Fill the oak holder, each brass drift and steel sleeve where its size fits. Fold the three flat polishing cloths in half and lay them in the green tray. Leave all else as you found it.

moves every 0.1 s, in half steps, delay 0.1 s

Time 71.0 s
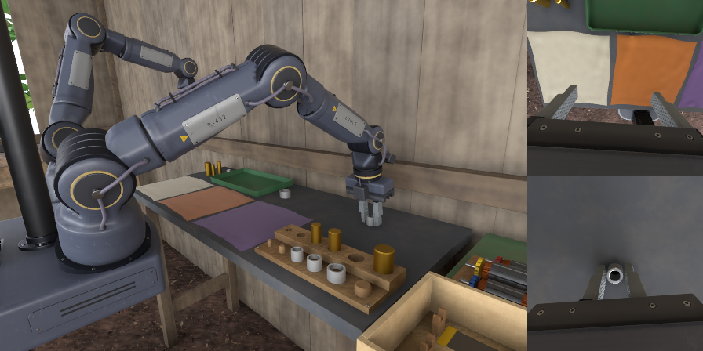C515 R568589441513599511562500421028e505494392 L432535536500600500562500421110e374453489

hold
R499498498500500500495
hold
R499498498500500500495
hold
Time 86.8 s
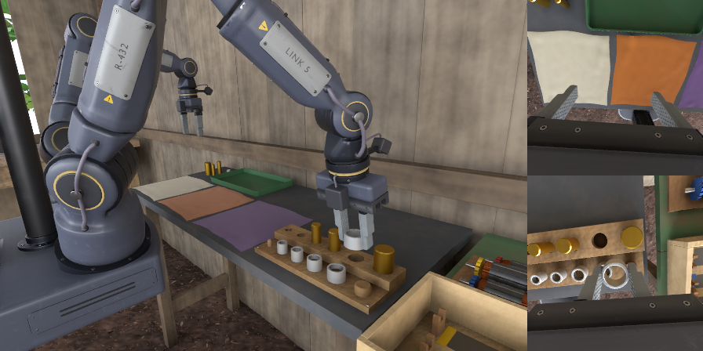C515 R539569371513599511562500422037e475458349 L432535536500600500562500421110e374453489

R503548472
R499548490
R497536500
R497524500
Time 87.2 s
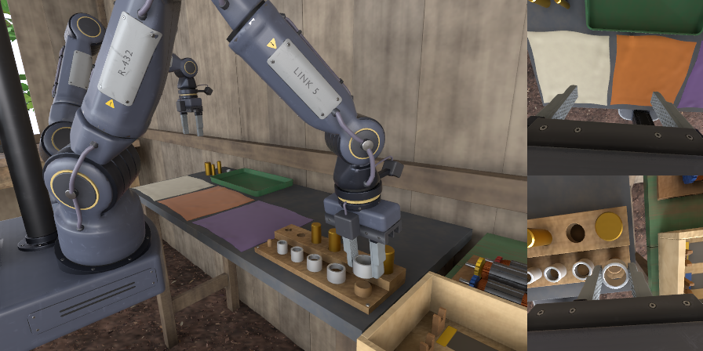C515 R539579366513599511562500422037e481463348 L432535536500600500562500421110e374453489

hold
hold
hold
hold
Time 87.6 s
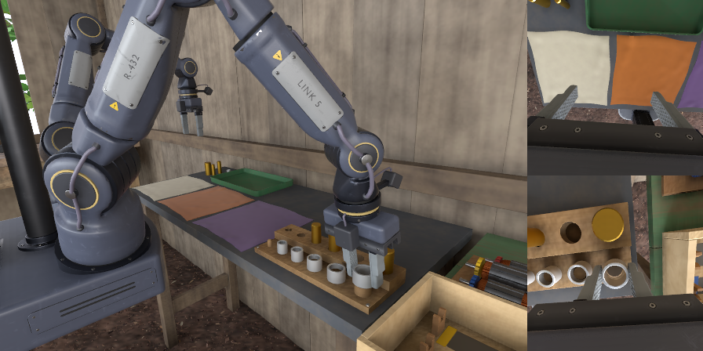C515 R539581366513599510562500422037e482463348 L432535536500600500562500421110e374453489

R498500501
R498504501
R498506501
R498508501
R497510500
